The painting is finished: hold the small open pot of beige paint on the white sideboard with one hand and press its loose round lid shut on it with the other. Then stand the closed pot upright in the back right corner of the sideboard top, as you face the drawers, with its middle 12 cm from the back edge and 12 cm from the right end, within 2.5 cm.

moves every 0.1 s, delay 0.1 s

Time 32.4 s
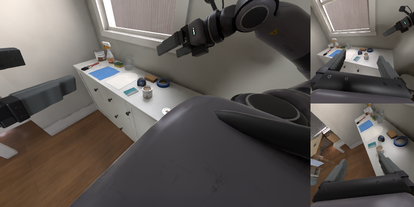C543 R513529347432552552571528564094e614533302 L455520292526515595590532470094e403566210

hold
R501503503
R501509507500499499500
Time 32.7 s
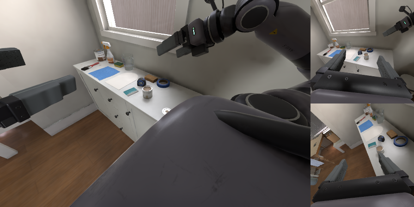C543 R513529347432552552571528564094e614533302 L455520292526515595590532470094e403566210

R503518515500498497500
R504527523501498496500
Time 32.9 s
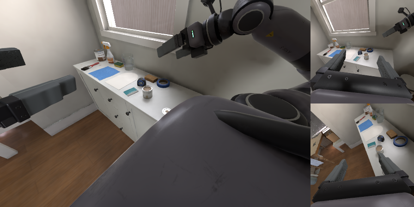C543 R514532349432553552571527565094e614533301 L455520292526515595590532470094e403566210

R506533529501498496500
R506536531501497495500
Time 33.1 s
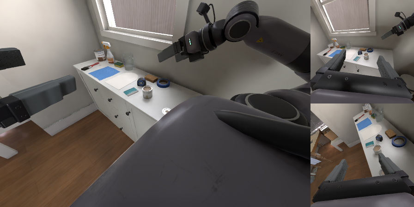C543 R515538355433555551571524566094e614533300 L455520292526515595590532470094e403566210

R506538529501497495500
R505540524501498495500
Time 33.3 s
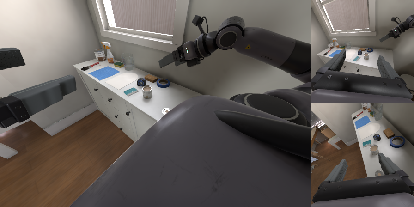C543 R516546362434557550570521568094e614532300 L455520292526515595590532470094e403566210

R504543516501498494500
R503546507501497494500e499499503
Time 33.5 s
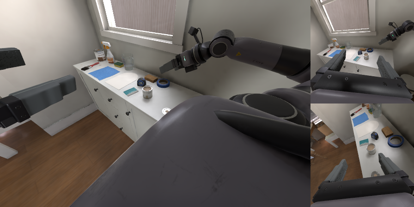C543 R517555366436559549570518569094e614532301 L455520292526515595590532470094e403566210

R502548500501497495500e499499502
R502549495501498495500e498498503
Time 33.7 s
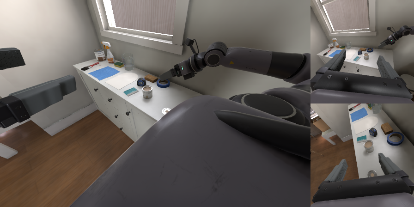C543 R518568367437561548568514572094e613531302 L455520292526515595590532470094e403566210

R502550493501498494500e499501505
R501549494501497494500e498505509
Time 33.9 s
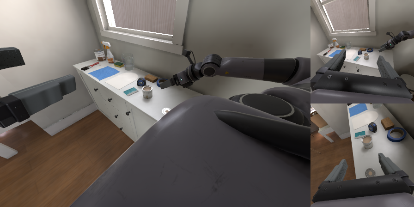C543 R518576366439563548568511572094e613531302 L455520292526515595590532470094e403566210

R501549495501497494500
R502550494501498494500
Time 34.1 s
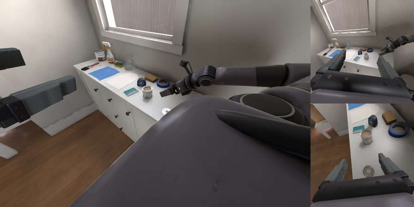C543 R519587365441565547567508574094e613532304 L455520292526515595590532470094e403566210

R502547494501498495500
R502545495501497495500
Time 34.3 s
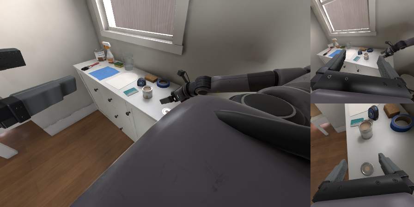C543 R519598363443568546566504575094e611534307 L455521292526515595590532470094e403566210

R501538496501498495500
R500527497500499496500
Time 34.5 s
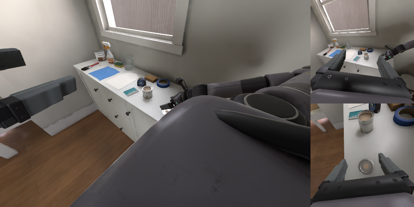C543 R519607362444569545564502577094e610537310 L455521292526515595590532470094e403566210

R500514498500499498500
R501506500
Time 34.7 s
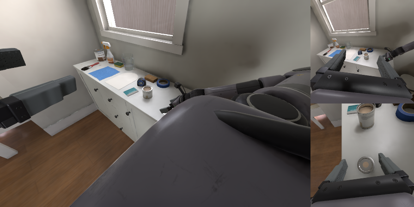C543 R519612361445571545563500577094e609540312 L455521292526515595590532470094e403566210

hold
hold
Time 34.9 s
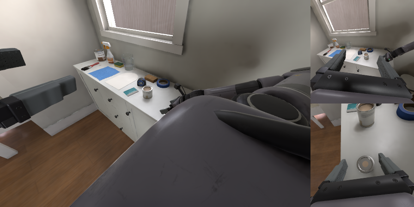C543 R519613361445571545563500578094e609540312 L455521292526515595590532470094e403566210

R500500500500500500492
R500502501
R500505503
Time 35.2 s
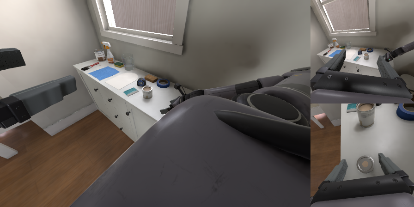C543 R520613362445571545563500578094e609541313 L455521292526515595590532470094e403566210

R499509504
R500511505
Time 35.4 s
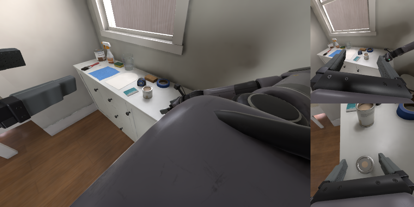C543 R519614362445571545563500578086e608541313 L455521292526515595590532470094e403566210

R500511504
R500509502
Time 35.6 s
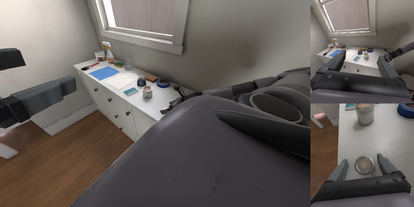C543 R519617363445571545563500578086e607542314 L455521292526515595590532470094e403566210

R499506500
R500504500
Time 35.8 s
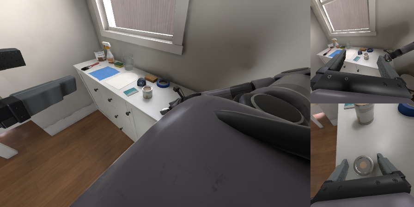C543 R519619363445571545563500578086e607543315 L455521292526515595590532470094e403566210

hold
hold
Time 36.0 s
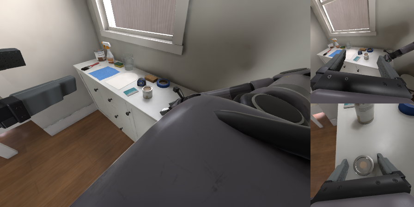C543 R519619363445571545563500578086e607543316 L455521292526515595590532470094e403566210

hold
R500501500
R500503500500501500500
R500504500
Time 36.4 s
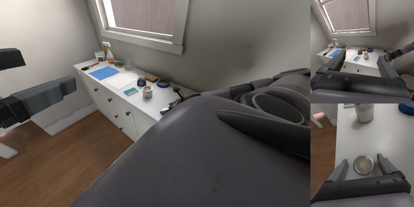C543 R519619363445571545563500578086e607543316 L455521292526515595590532470094e403566210

R501505500
R500504500
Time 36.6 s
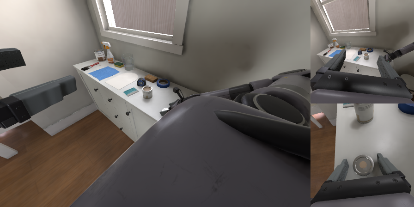C543 R519620363446571545564500577086e606544316 L455521292526515595590532470094e403566210

R500505499
R500500500
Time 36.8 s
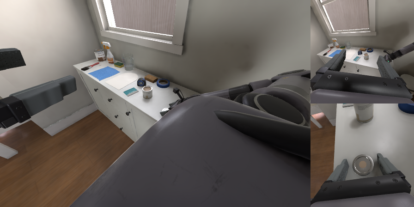C543 R519621364445571545564500577086e606545316 L455520292526515595590532470094e403566210

hold
hold
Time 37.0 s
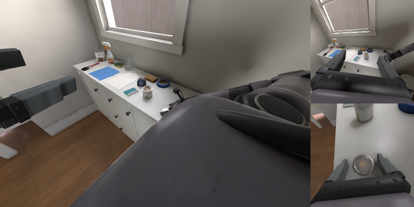C543 R519621364445570545564500577086e606545316 L455521292526515595590532470094e403566210

hold
hold
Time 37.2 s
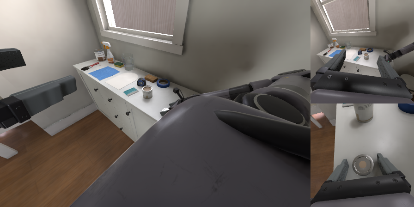C543 R519621363446571545564500577086e606544316 L455521292526515595590532470094e403566210

hold
R500500499500500500471
hold
R500500500
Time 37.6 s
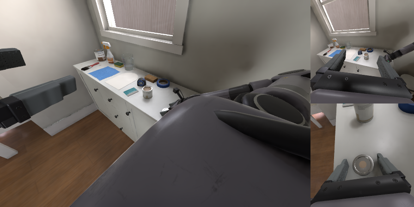C543 R519621363446571545564500577086e606544316 L455521292526515595590532470094e403566210

hold
hold
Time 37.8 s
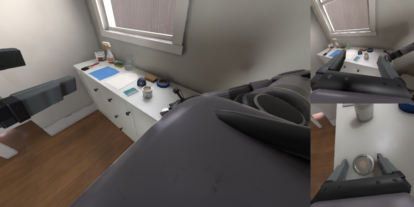C543 R519621363446571545564500577079e606544316 L455520292526515595590532470094e403566210

hold
R499497501
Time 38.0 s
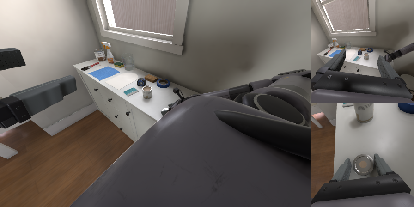C543 R519621363446571545564500577070e606544316 L455520292526515595590532470094e403566210

R498492502
R495484507
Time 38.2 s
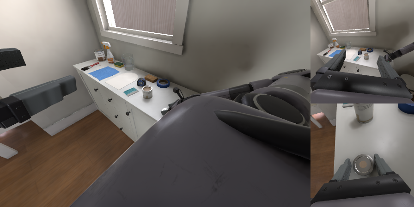C543 R519619364446571545564500577070e606544316 L455521292526515595590532470094e403566210

R492477512
R487474519
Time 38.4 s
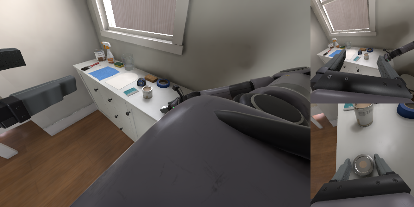C543 R518616365446571545564500577070e606543316 L455520292526515595590532470094e403566210

R482474525500499500500
R479476530
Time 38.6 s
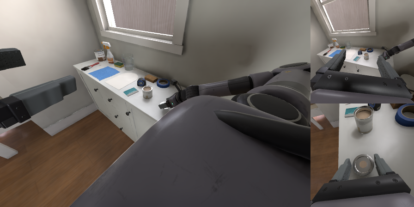C543 R515610370445571545564500577070e605540318 L455520292526515595590532470094e403566210

R477477532
R477478531
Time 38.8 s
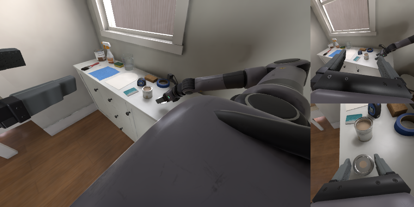C543 R509604378445571545563500577070e600539325 L455521292526515595590532470094e403566210

R478479530
R481482526
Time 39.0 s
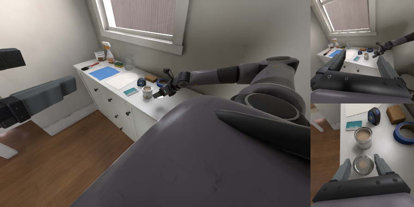C543 R505601383445571545563500577070e598539327 L455521292526515595590532470094e403566210

R487487519
R493493511
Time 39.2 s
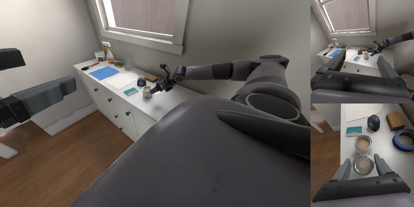C543 R501597388445571545563500577070e594539331 L455521292526515595590532470094e403566210

R497497504
hold
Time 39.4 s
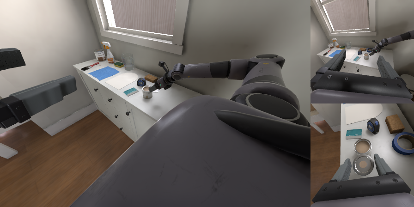C543 R500596390445570545563500577070e592539332 L455521292526515595590532470094e403566210

hold
hold
hold
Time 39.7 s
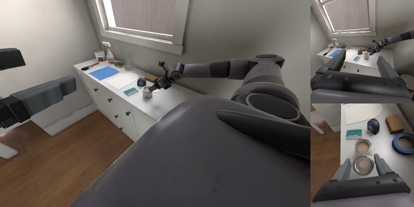C543 R500596390445570545564500577070e592539333 L455521292526515595590532470094e403566210

R497501503
R493502508
R486503513
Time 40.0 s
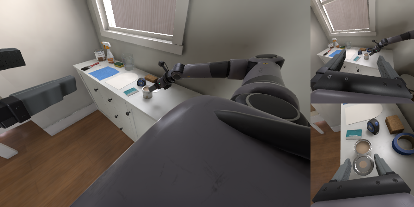C543 R499596390445570545564500577070e591539333 L455520292526515595590532470094e403566210

R481504518500499500500
R479505520
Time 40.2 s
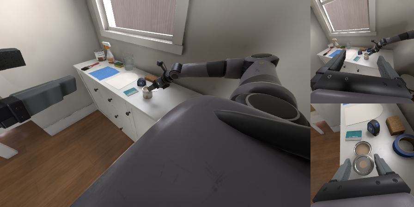C543 R497597393445570545564500577070e588539335 L455521292526515595590532470094e403566210

R479505520
R482506517
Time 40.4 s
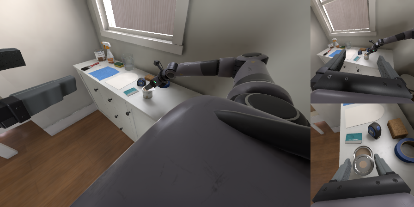C543 R492598397445570544563500578070e583540339 L455521292526515595590532470094e403566210

R486508513
R492508508
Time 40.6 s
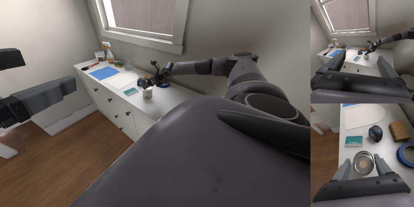C543 R488599401445570544563500578070e578540341 L455521292526515595590532470094e403566210

R496507504
R498506501
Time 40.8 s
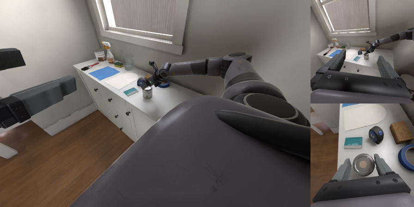C543 R486601403445570545563500578070e575541343 L455521292526515595590532470094e403566210

R499504500
hold
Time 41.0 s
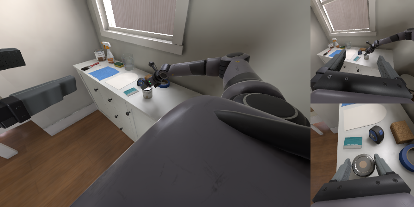C543 R485602403445570545563500578070e575541343 L455521292526515595590532470094e403566210

hold
R500501500499500499525
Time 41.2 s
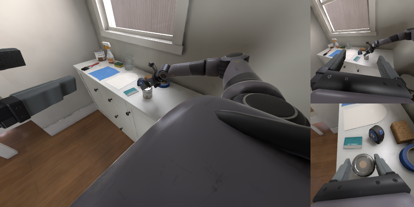C543 R485603403445570545563500578070e574541343 L455520292526515595590532470094e403566210

hold
R500501500500500500500
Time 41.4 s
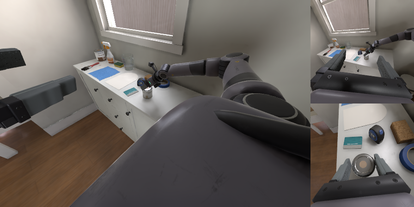C543 R485603403445571544563500578070e574541343 L455521292526515595590532470094e403566210

hold
hold
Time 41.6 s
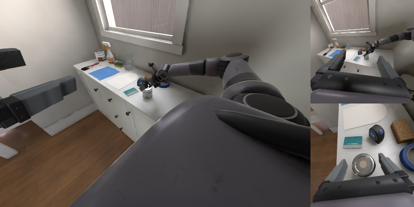C543 R485603403445571544563500578094e574541343 L455521292526515595590532470094e403566210

hold
R500501500
R500503500
R500508500
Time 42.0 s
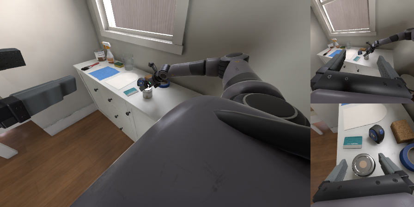C543 R485603403445571544563500578094e574541343 L455521292526515595590532470094e403566210

R500513500
R501517500
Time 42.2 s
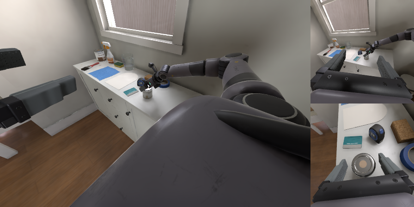C543 R485604403445571544563500578094e574542343 L455521292526515595590532470094e403566210

R500517501
R500518500e493501503
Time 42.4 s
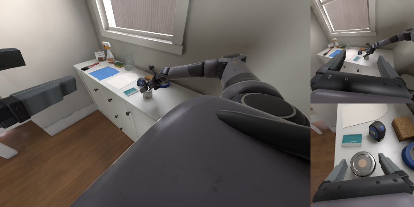C543 R486608403445571544563500578094e573542344 L455521292526515595590532470094e403566210

R500517500500501500500
R500513500
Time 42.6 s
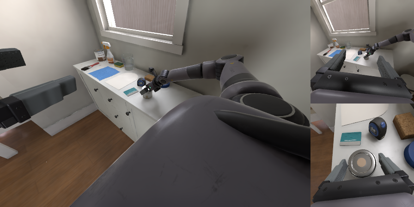C543 R485612403445571544563500578094e572543344 L455520292526515595590532470094e403566210

R500511499
R501506500
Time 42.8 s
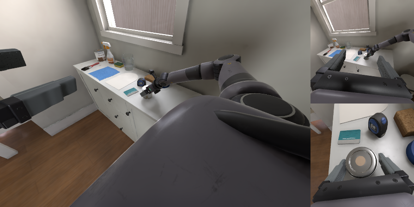C543 R485615403445571545563500577094e571544345 L455521292526515595590532470094e403566210

hold
hold
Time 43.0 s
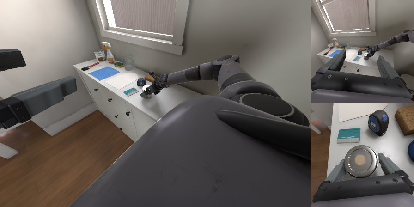C543 R486617403445571545563500577094e570544345 L455521292526515595590532470094e403566210

hold
R500500500500500499467 L500500500500500500482
hold
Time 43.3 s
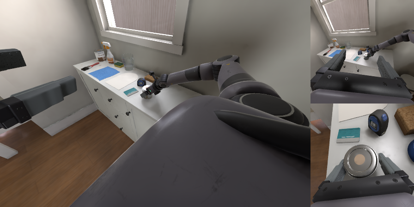C543 R486617403445571545563500577094e570544345 L455521292526515595590532470094e403566210

hold
hold
